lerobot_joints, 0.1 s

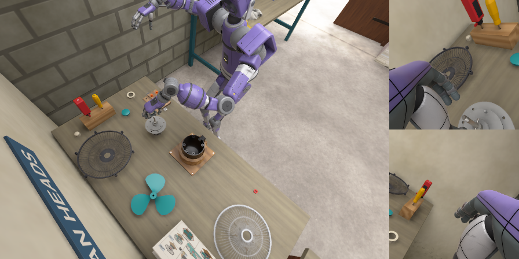R joints -5 65 48 123 80 -60 1, 430 -385 342, 37 10 -92, 89 24 38, 96, tips 15 -12 123, 21 106 124, 4 106 125, -13 107 122. L joints 68 25 -36 89 32 -83 25, 610 145 194, 0 0 -100, -99 13 0, 44, tips 15 -18 124, 24 -76 125, 6 -77 125, -10 -40 66. Torso joints 483. Base. Camera 761 729 1040, -31 -40 -86, -87 49 8
{"right_j1.pos": -4.7, "right_j2.pos": 65.2, "right_j3.pos": 47.5, "right_j4.pos": 123.0, "right_j5.pos": 80.5, "right_j6.pos": -60.0, "right_j7.pos": 0.6, "right_grip.pos": 100, "right_thumb_x.pos": 15.0, "right_thumb_y.pos": -12.1, "right_thumb_z.pos": 123.1, "right_index_x.pos": 21.1, "right_index_y.pos": 105.7, "right_index_z.pos": 124.2, "right_middle_x.pos": 4.0, "right_middle_y.pos": 106.3, "right_middle_z.pos": 125.3, "right_ring_x.pos": -12.5, "right_ring_y.pos": 106.7, "right_ring_z.pos": 121.6, "left_j1.pos": 68.1, "left_j2.pos": 25.3, "left_j3.pos": -35.7, "left_j4.pos": 88.8, "left_j5.pos": 31.7, "left_j6.pos": -82.7, "left_j7.pos": 24.9, "left_grip.pos": 45, "left_thumb_x.pos": 15.0, "left_thumb_y.pos": -17.9, "left_thumb_z.pos": 124.1, "left_index_x.pos": 23.7, "left_index_y.pos": -76.2, "left_index_z.pos": 125.3, "left_middle_x.pos": 6.3, "left_middle_y.pos": -76.8, "left_middle_z.pos": 125.0, "left_ring_x.pos": -10.2, "left_ring_y.pos": -40.2, "left_ring_z.pos": 66.3, "t1.pos": 483.4, "forward.pos": 0.0, "left.pos": 0.0, "turn_left.pos": 0.0}

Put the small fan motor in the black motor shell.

{"right_j1.pos": -4.7, "right_j2.pos": 65.2, "right_j3.pos": 47.5, "right_j4.pos": 123.0, "right_j5.pos": 80.5, "right_j6.pos": -60.0, "right_j7.pos": 0.6, "right_grip.pos": 100, "right_thumb_x.pos": 14.9, "right_thumb_y.pos": -12.0, "right_thumb_z.pos": 123.1, "right_index_x.pos": 21.1, "right_index_y.pos": 105.6, "right_index_z.pos": 124.2, "right_middle_x.pos": 3.9, "right_middle_y.pos": 106.3, "right_middle_z.pos": 125.3, "right_ring_x.pos": -12.6, "right_ring_y.pos": 106.7, "right_ring_z.pos": 121.6, "left_j1.pos": 67.7, "left_j2.pos": 25.0, "left_j3.pos": -35.9, "left_j4.pos": 88.7, "left_j5.pos": 31.0, "left_j6.pos": -82.5, "left_j7.pos": 25.7, "left_grip.pos": 46, "left_thumb_x.pos": 14.9, "left_thumb_y.pos": -17.2, "left_thumb_z.pos": 124.1, "left_index_x.pos": 23.9, "left_index_y.pos": -76.0, "left_index_z.pos": 125.5, "left_middle_x.pos": 6.3, "left_middle_y.pos": -76.5, "left_middle_z.pos": 125.0, "left_ring_x.pos": -10.2, "left_ring_y.pos": -40.9, "left_ring_z.pos": 66.0, "t1.pos": 483.5, "forward.pos": -0.1, "left.pos": 0.0, "turn_left.pos": 0.0}
